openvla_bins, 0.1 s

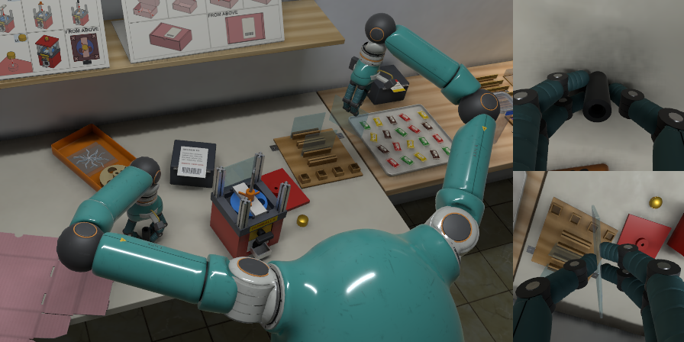R 255 -165 1661, -16 73 66, -60 46 -65, 0, tips 0 -8 145, 12 7 146, -12 7 146. L -284 166 1627, -12 70 71, -84 31 -45, 15, tips 0 17 145, 12 -17 147, -12 -14 147. Base. Camera 1318, 12 -70 -70

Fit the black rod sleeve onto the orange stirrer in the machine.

128 128 128 128 128 128 0 128 128 128 128 128 128 128 128 128 128 128 128 128 128 128 13 128 127 128 128 129 128 128 129 128 128 128 128
